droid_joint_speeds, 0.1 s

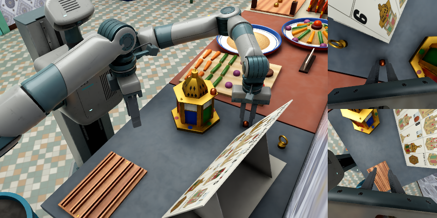R joints 124 29 -83 108 -54 102 23, 454 -98 240, 0 0 -100, 88 -47 0, 42. L joints 106 46 -102 96 -79 89 -11, 629 291 10, 0 0 -100, -87 -49 0, 22. Torso joints 487. Base. Camera 939 -449 794, -53 52 -67, 75 66 -8

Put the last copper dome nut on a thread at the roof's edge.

[0.00, 0.00, 0.00, 0.00, 0.00, 0.00, 0.00, 0.67, 0.19, -0.04, 0.10, -0.09, 0.16, 0.23, -0.03, 1.00, 0.000, 0.000, 0.000, 0.00]
